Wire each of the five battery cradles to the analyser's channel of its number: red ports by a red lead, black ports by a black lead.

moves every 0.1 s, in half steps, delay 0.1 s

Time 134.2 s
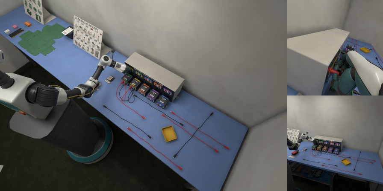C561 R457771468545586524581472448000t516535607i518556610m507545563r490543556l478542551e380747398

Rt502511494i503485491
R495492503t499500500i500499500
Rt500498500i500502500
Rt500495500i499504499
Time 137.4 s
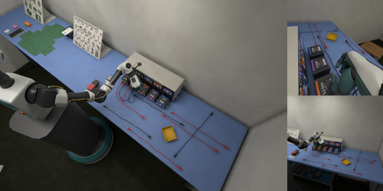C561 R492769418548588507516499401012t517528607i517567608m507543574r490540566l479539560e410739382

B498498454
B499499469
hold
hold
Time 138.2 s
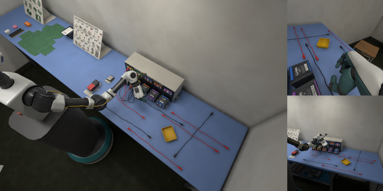C561 R498769394548588501503499400012t517528607i517567608m507543574r490540566l479539560e412739369

hold
hold
hold
R493510483500506500500
R488526461500514500500
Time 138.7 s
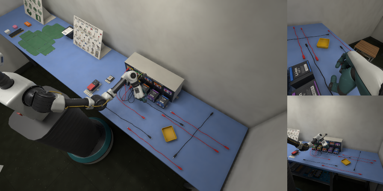C561 R498769393548587501503500400012t517528607i517567608m507543574r490540566l479539560e412740369

R485546436498524500500
R483556424498528500500
R480564415498532502500
R476566417499532506500
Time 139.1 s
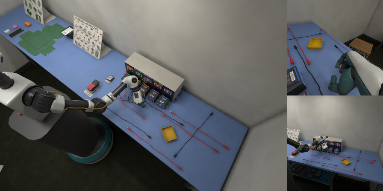C561 R496779380548587492486499401012t517528607i517567608m507543574r490540566l479539560e412743361

R473560434501528508500
R471550454501524508500
R478540476505518509500
R486532489507512507500
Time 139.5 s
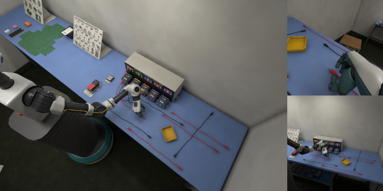C561 R491792367541590484468497405012t517528607i517567608m507543574r490540566l479539560e412743357

R493516495
R496504499504502501500
hold
hold
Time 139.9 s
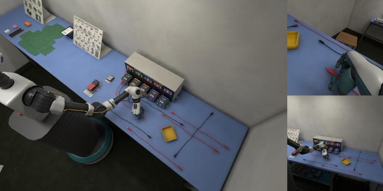C561 R490796367538591485464500407012t517528607i517567608m507543574r490540566l479539560e412743357

hold
hold
R502510490498512500500
R505526483498524500500
R502534486498520500500
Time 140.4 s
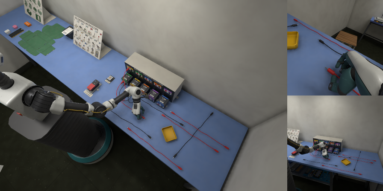C561 R490798365537591483459500409012t517528607i517567608m507543574r490540566l479539560e414741361

R499528496500510500500
R496514499
R496502497
hold
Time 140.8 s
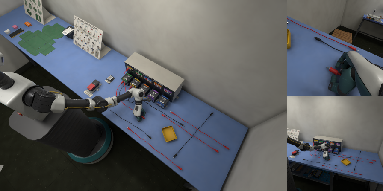C561 R491803364536591480452499412012t517528607i517567608m507543574r490540566l479539560e415738366

R496496497
hold
Rt500505500i501495500
hold
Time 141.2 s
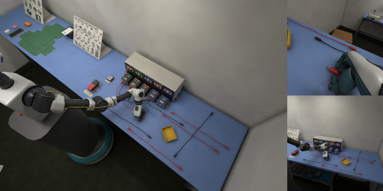C561 R491803364536591480453500412012t517528607i517567608m507543574r490540566l479539560e415738366

Ri501495500
Ri500495500
Ri500495500
Rt500497500i501495500
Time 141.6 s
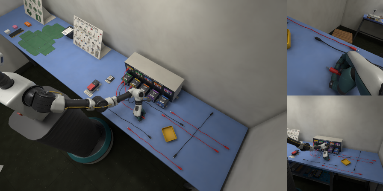C561 R491803364536591480453499412003t518533607i518559608m507543574r490540566l479539560e415738366

Rt500496500
Rt501505497i501495496m500500499r500500499l500500499
Rt501512495i501491494m500500497r500500497l501500497
Rt501510496i501493495
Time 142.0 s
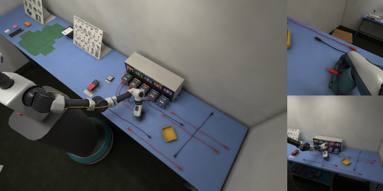C561 R491803364536591480453499412002t518532606i519556607m507543573r490540565l479539559e415738366

R496486499498496500500t501509497i502492496m500500497r500500497
R496472499496490497500i502491496m500500497r500500497l501500497
R501454504495486493500t501509496i502491495m500500497
R511436516496482489500i501490494m500500497r500500497
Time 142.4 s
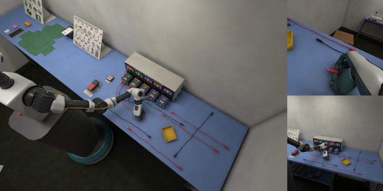C561 R491799365539590480458498409001t518534606i520556608m507543569r491540561l480539555e414741361

R518420534499476484500m500500497r500500497l500500498
R515408551498470477500t501509495i500489493m500500497l500500498
R501406563498466475500t501510495i501488493m500500497r499501498
R485406575496462475500t502512494i501487492l500501499
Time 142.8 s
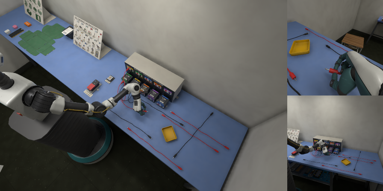C561 R495782374554584488476502403000t517534606i521556608m507544565r491540558l479539553e411744358

R466412579496458477500t502514492i500485490m500501498l500501499
R451418581494458479500t503515492i501485490r500501499
R441428581493458483500m500501499l500501499
R435440582490458488500r500501499
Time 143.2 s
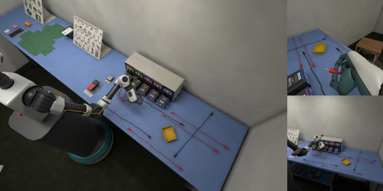C561 R487765391566575503505500400001t517535606i519556608m507545563r490541557l479540552e402750358

R435458592485456495500
R440480599479454502500
R451498609475452506500r500502499l500501499
R462510611474454510500
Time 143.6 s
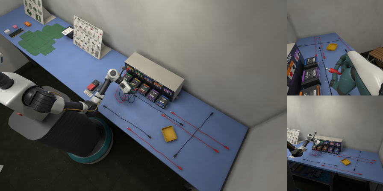C561 R476760409564575513533489406001t517535606i519556607m507545563r490541556l478541551e392754365

R470522615474454512500
R476532616473456514500
R482538604476460512500
R490534590480466511500
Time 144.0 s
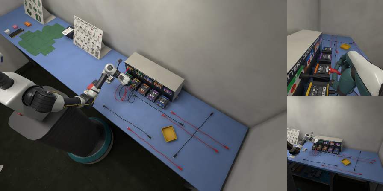C561 R469767435551584516564475427001t517535606i519556607m507545563r490543556l478542551e383750381

R500530567484474507500
R512520547489482504500
R514512527495490503500
hold
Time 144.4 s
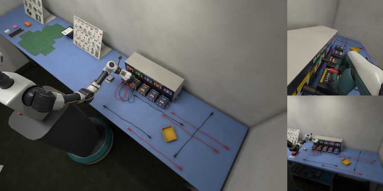C561 R471772446546588515574472439001t517535606i519556607m507545563r490543556l478542551e384746388

R500498500500498500500
hold
hold
R505496505497500504500
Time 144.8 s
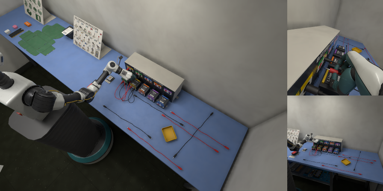C561 R471772446545588516575472440001t517535606i519556607m507545563r490543556l478542551e385746388

R512496510493498505500
R514494513493498505500
R510496512
R506494511500500502500
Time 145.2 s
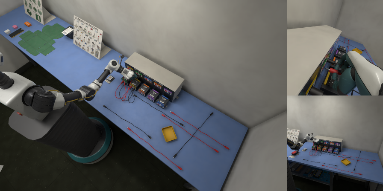C561 R474772448542590513576472442001t517535606i519556607m507545563r490543556l478542551e387743391

R505494509
R501496504
hold
hold
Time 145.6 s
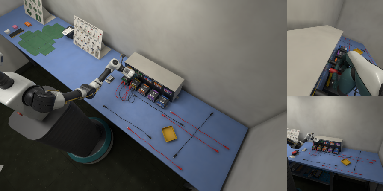C561 R475772449542590513576473442001t517535606i519556607m507545563r490543556l478542551e388740393

hold
R496496501505498497500t503520488i504481486
R493494505507496493500t504521487i505480485
R495494507t504523486i505478484
R498494510
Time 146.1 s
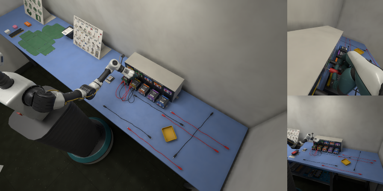C561 R475772450544588516577472442000t518535606i519556608m507545563r490543556l478542551e387742392

R500494510
R502494511
R502494513
R504494513
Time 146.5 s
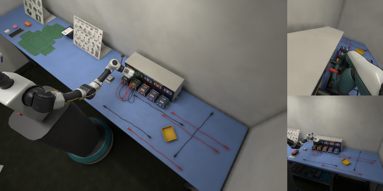C561 R475772451544588516576472442000t518536606i518556608m507545563r490543556l478542551e388740393

R504494515
R503494517i506477482
R503494517
R505494519
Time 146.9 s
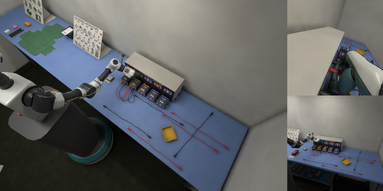C561 R476772452544588516576472442000t517536606i518557608m507545563r490543556l478542551e389738394

R506494521
R506494525
R506494523
R504494521502498498500
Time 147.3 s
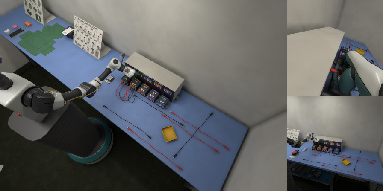C561 R477772453544588515576472441000t515536605i518557608m507545563r490543556l478542551e390736396

R500494510509496495500
R496494499514494490500
R496494499510494492500
R496494501
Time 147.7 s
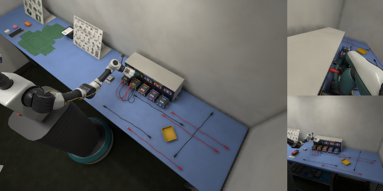C561 R477772453548585522576473442000t516536605i518557608m507545563r490543556l478542551e388742391

hold
hold
Rt503512494i503487493
Rt500501500i500499500
Rt500498500i500502500
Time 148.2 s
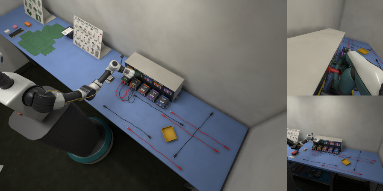C561 R477772453548585523577472442000t516536606i518557609m507545563r490543556l478542551e388742391

Rt500496500i500503499
Rt500490501i499510498m500499503r500499502l500499501
Rt501489502i499510498m500499506r500497503l501497503
Rt501495500r500499505l500499504
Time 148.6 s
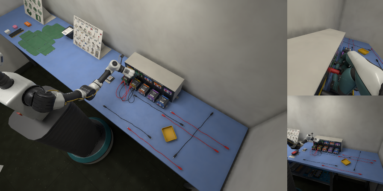C561 R477772453548585523577472442007t515531606i518562608m507544563r490543556l478542551e388742391

Rt502500500i500502500m500500506r500499504l500499503
R491490494500502500500i500499500m500500506r499501505l501499506
R484476489502508500500t501501500r500499505
R478466474504514501500r500499504
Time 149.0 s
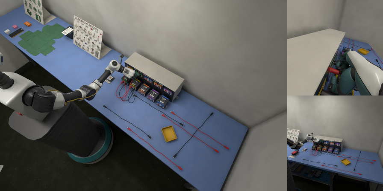C561 R476772453548585523576472442015t517526607i517569608m507544571r490541562l478539556e387742391

R482462454504522501500i500499500
R490464427504532501500r500500501
R503466401502540498500
R514476383502546498500
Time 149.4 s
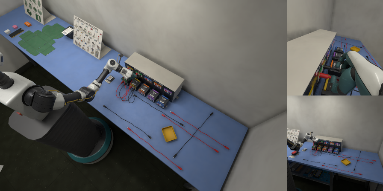C561 R473765444550585518567475430014t517527607i517568607m507544574r490540565l479539559e386745388

R520488376500546498500
R519502378498544500500
R515520379496540501500
R509528392494534501500
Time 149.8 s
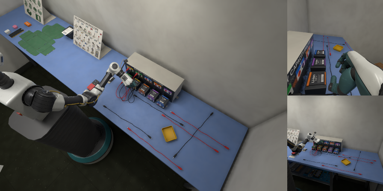C561 R477763419554584502542475413014t517527606i517567607m507544574r490540566l479539559e392748379

R506526408494528501500
R502514440494520501500
R501504472
hold
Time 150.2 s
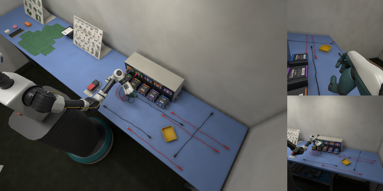C561 R479769400553584488525472407014t517527606i517567607m507544574r490540566l479539559e396750370

hold
hold
hold
B499498501
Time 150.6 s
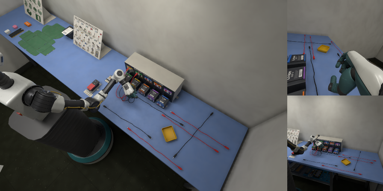C561 R479769399552584487523471407014t517527606i517567607m507544574r490540566l479539559e397750370

B498493504
B496488507
R501498496 B494483510
B492478512
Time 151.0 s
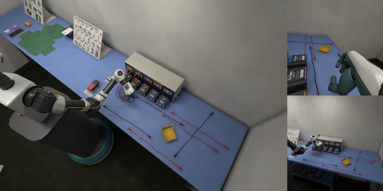C561 R482769399552584488525471408014t517527606i517567607m507544574r490540566l479539559e400750368

B491473515
B490469517
B488466519
B487463521
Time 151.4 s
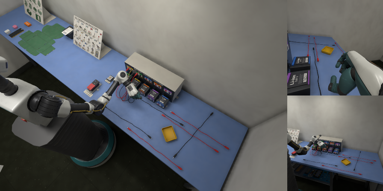C561 R489769397553584490530471409014t517527606i517567607m507544574r490540566l479539559e409750363

B487460523
B486457525
B485455526
B485454526
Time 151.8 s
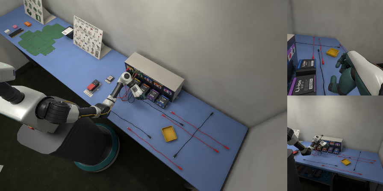C561 R499769397554584494536471411014t517527606i517567607m507544574r490540566l479539559e421750356

B485454525
B484453526
B485454527
B486455526
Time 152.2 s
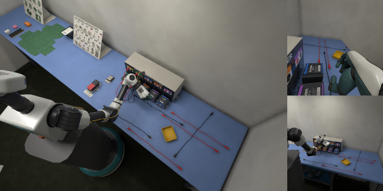C561 R511769396554584498543471414014t517527606i517567607m507544574r490540566l479539559e436750350

B486456525
B486459523
B487462521
B488465520
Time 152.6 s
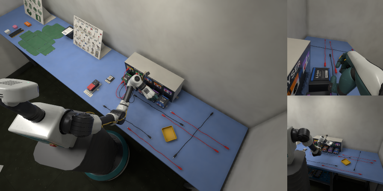C561 R520769396554584502548471417014t517527606i517567607m507544574r490540566l479539559e446750346

B489469518
R496496499 B491473516
B492477513
B494481510
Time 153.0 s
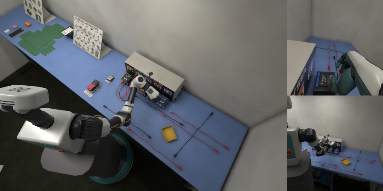C561 R528769397554584505552471420014t517527606i517567607m507544574r490540566l479539559e458750342

B495486507
B497492505
hold
hold
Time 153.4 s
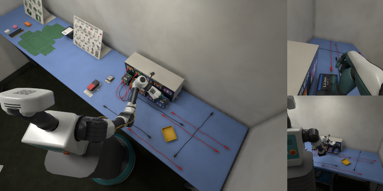C561 R530769397553584506554471421014t517527606i517567607m507544574r490540566l479539559e462750341

hold
hold
hold
hold
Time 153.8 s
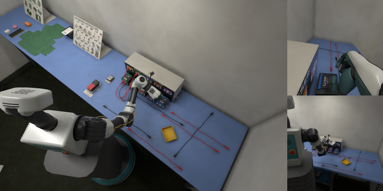C561 R530769397554584505553471421014t517527606i517567607m507544574r490540566l479539559e462750341

hold
hold
hold
R515506482504506499500
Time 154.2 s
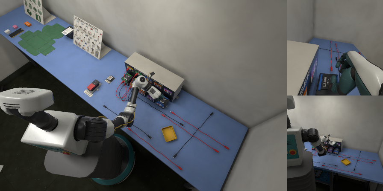C561 R530769397554584505554471421014t517527606i517567607m507544574r490540566l479539559e462750341

R537516464509512497500
R561526442513518496500
R573528430515524496500
R577530422514530498500
